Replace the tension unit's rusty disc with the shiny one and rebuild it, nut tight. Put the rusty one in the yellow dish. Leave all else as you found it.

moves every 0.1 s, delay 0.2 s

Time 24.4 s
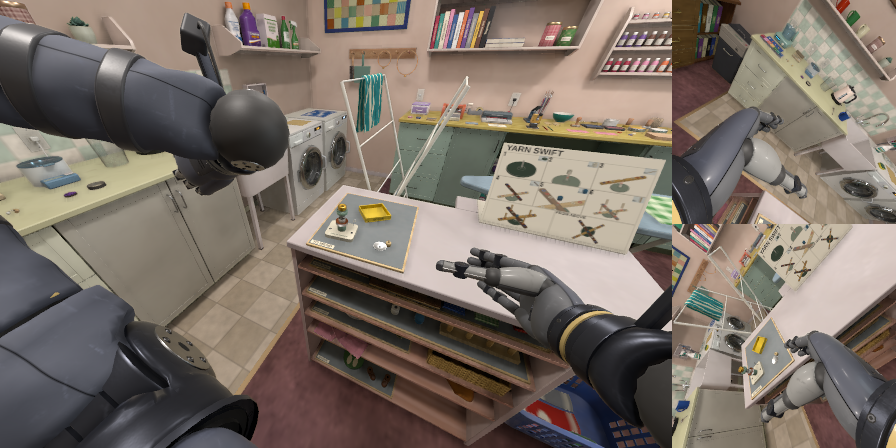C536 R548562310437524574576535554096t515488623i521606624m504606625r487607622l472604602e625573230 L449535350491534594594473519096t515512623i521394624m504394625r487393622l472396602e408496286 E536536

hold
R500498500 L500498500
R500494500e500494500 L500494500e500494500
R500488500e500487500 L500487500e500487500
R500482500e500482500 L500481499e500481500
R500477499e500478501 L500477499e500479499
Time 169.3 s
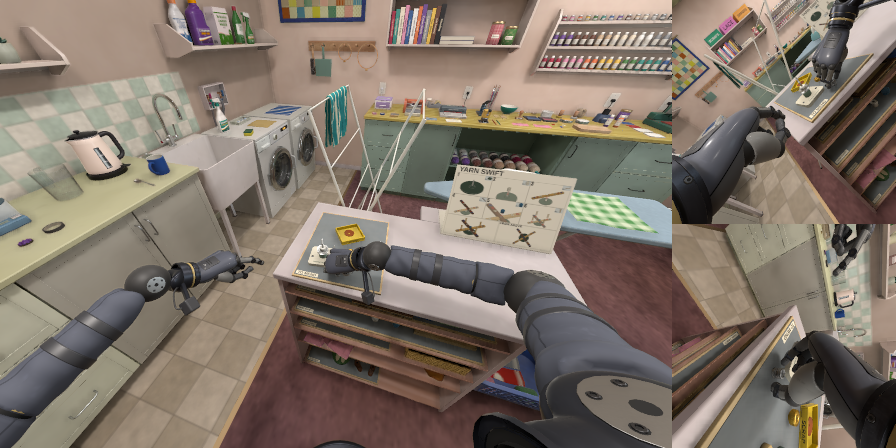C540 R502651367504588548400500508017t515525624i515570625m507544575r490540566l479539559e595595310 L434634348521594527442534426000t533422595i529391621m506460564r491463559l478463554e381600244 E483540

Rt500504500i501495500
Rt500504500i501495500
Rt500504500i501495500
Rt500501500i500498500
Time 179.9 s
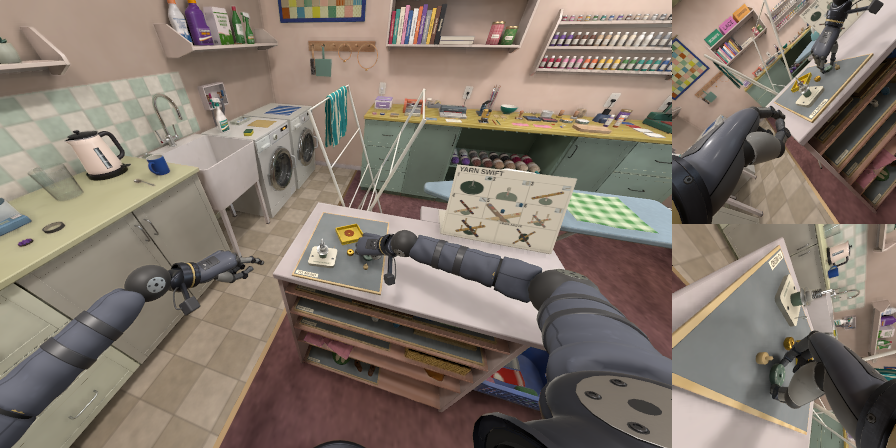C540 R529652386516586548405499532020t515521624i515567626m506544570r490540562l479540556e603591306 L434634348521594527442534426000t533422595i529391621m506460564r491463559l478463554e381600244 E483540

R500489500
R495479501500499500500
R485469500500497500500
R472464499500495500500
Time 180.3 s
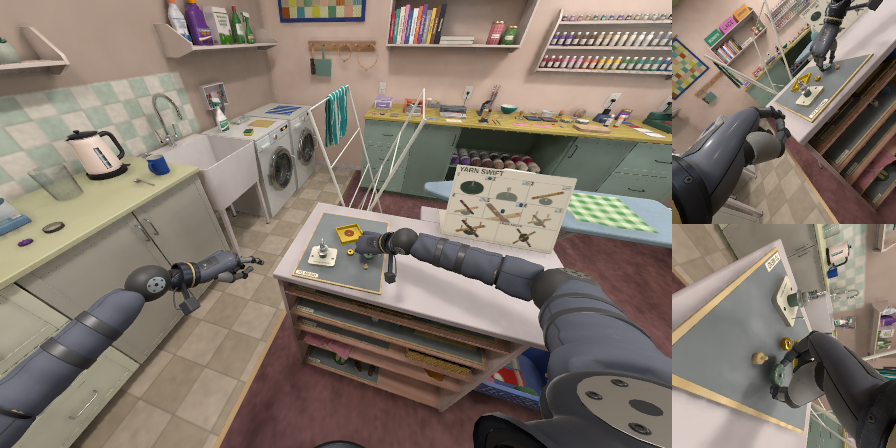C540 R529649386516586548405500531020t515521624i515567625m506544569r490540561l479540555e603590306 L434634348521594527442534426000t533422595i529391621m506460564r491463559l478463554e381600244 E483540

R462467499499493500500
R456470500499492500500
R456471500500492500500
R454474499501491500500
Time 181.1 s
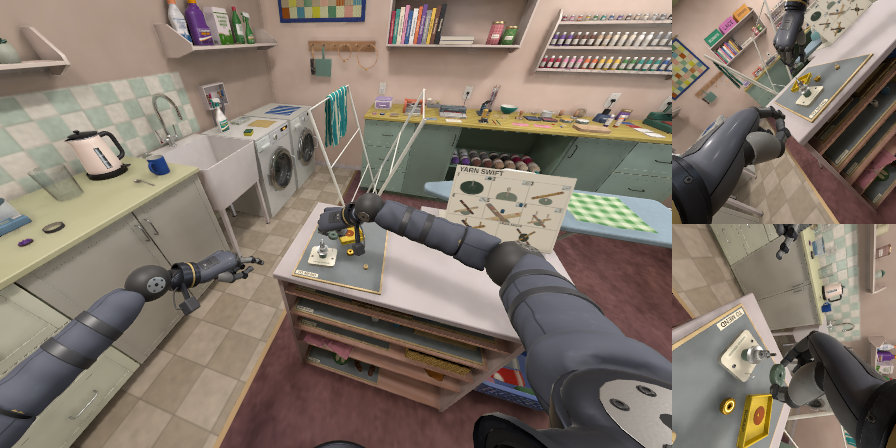C540 R495625386505587550400500510019t515521624i515567625m506544569r490540561l479540555e586586320 L434634348521594527442534426000t533422595i529391621m506460564r491463559l478463554e381600244 E483540

R492504499t499505499r499501500
hold
R501500500
hold
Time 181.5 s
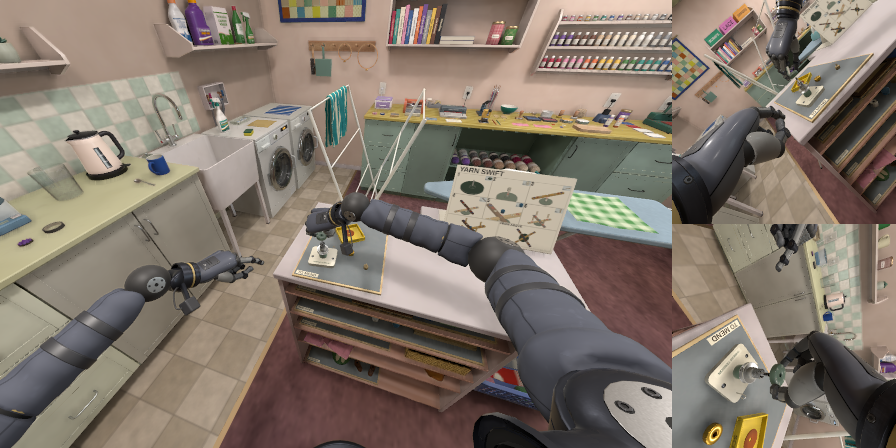C540 R488626385503587550400500505019t515521624i515568625m506544569r490541561l479540555e579586323 L434634348521594527442534426000t533422595i529391621m506460564r491463559l478463554e381600244 E483540

hold
R501502500
R501503500
R501504499
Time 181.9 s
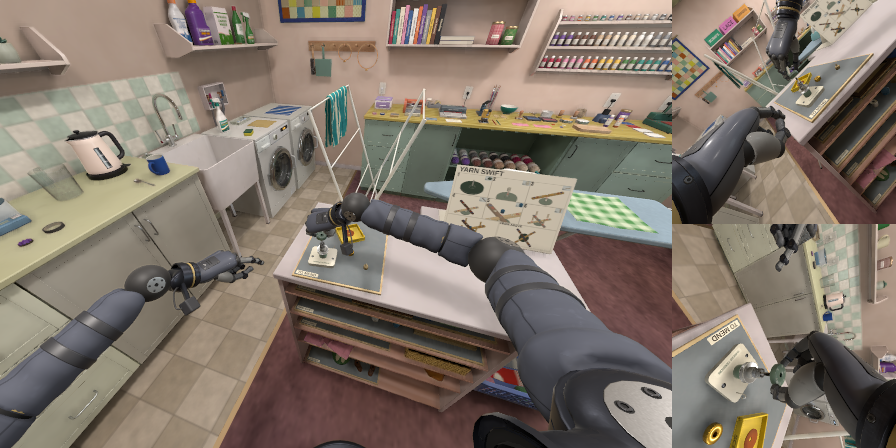C540 R488627385503587550400500506019t514521624i515568625m506544569r490541561l478541555e579586323 L434634348521594527442534426000t533422595i529391621m506460564r491463559l478463554e381600244 E483540

R501504499
R500505500
R500504500
hold
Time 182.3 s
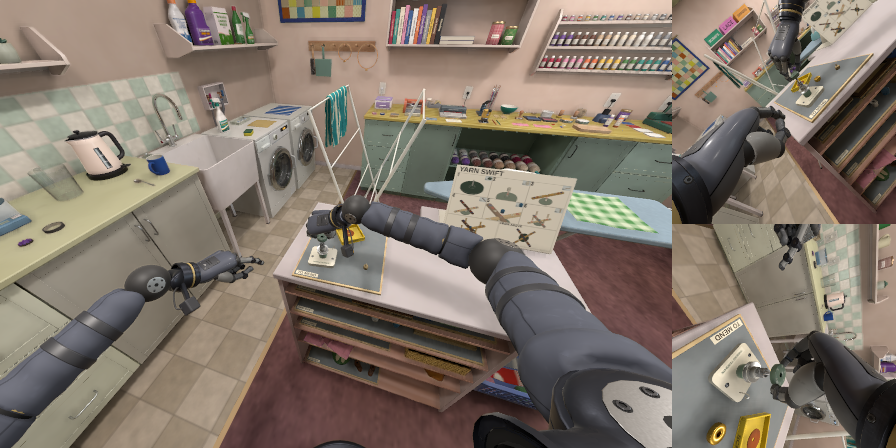C540 R488628385503587550400500506019t514521624i515568625m506544569r490541561l478541555e579586322 L434634348521594527442534426000t533422595i529391621m506460564r491463559l478463554e381600244 E483540

hold
R500500500
hold
R500501500
R500505500
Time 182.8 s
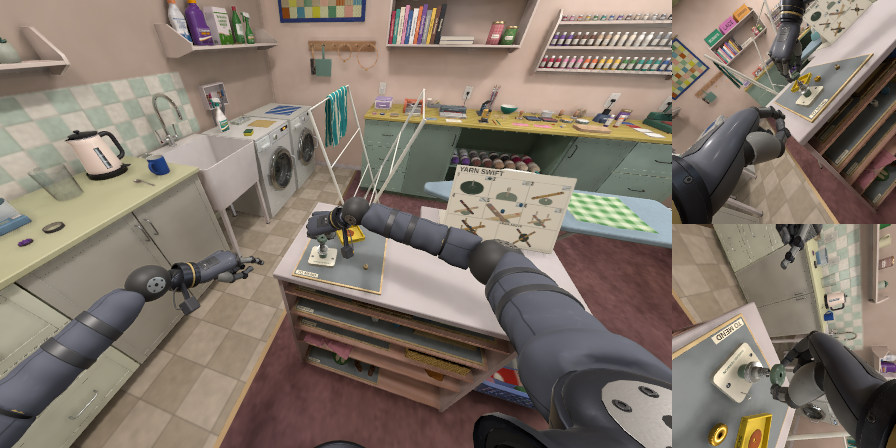C540 R488629385503587550400500506019t514521624i515568625m506544569r490541561l478541555e579587322 L434634348521594527442534426000t533422595i529391621m506460564r491463559l478463554e381600244 E483540

R500509499
R500510499
R500507500
hold
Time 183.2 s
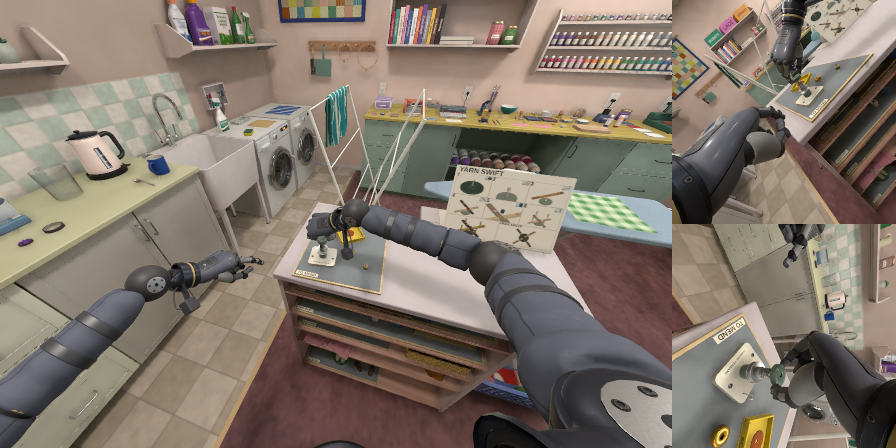C540 R488631385503587550400500505019t514522624i515568625m506544569r490541561l478541555e579588322 L434634348521594527442534426000t533422595i529391621m506460564r491463559l478463554e381600244 E483540

R500501500
hold
hold
Rt501504500i501497500
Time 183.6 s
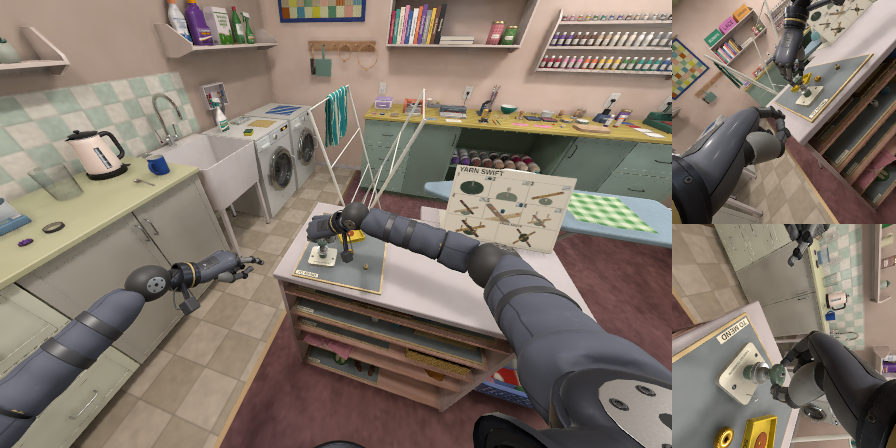C540 R488633385503587550400500506019t514522624i515568625m506544569r490541561l478541555e579589321 L434634348521594527442534426000t533422595i529391621m506460564r491463559l478463554e381600244 E483540

Rt500501500i500499500
Rt500499500i500501500
Rt500498500i500502500
Rt500496500i500503500
Rt500495500i500504500
Ri500507500m500500502r500500502l500500502
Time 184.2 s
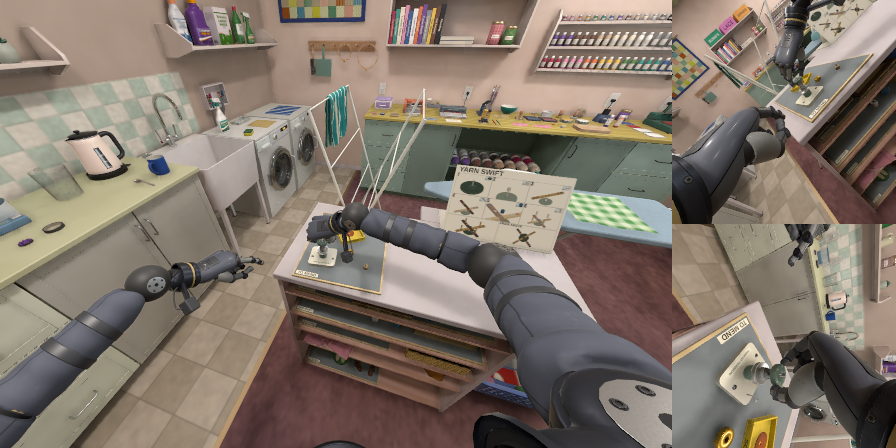C540 R488633385503587550400500506022t514520624i515570626m506544569r490541561l478541555e579589321 L434634348521594527442534426000t533422595i529391621m506460564r491463559l478463554e381600244 E483540

Rt501499500m500499503
Rm500500505
Rr500500502l500500502
R500498500r500500502 L501500500
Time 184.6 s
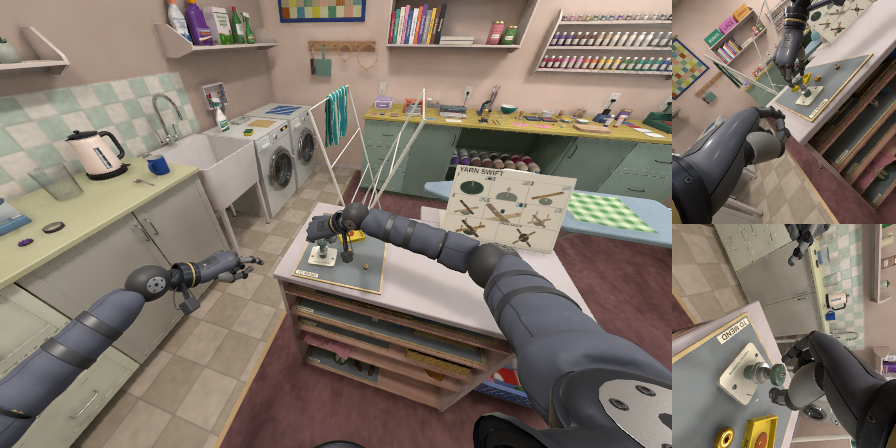C540 R488633385503587550400500506029t514516624i515576626m506543571r490541563l478540557e579589321 L434634348521594527442534426000t533422595i529391621m506460564r491463559l478463554e381600244 E483540

R500490500m500500501r500500502 L509504504
R501480500l501499501 L518507508
R507475502497503501500r500499501 L524509511
R513475503494506502500t500503500i500496499r500499501l501499501 L527510512
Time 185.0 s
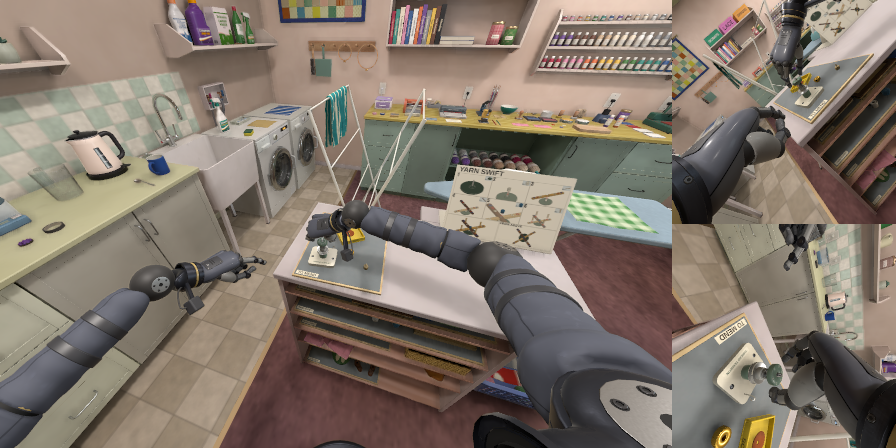C540 R488630385503586550400500506029t515517624i515577626m506544574r490541565l478540558e579588322 L437635349521594527442534426000t533422595i529391621m506460564r491463559l478463554e382600245 E483540

R519485505491509503500t500505500i500494499m500500499 L529512513
R522497506490511504500t500503500i500497500m500500501 L529511513
R522507506489512504500t500503500i500497500m500500499 L528511513
R520513505488512504500t500499500i500501500m500500501 L528511512
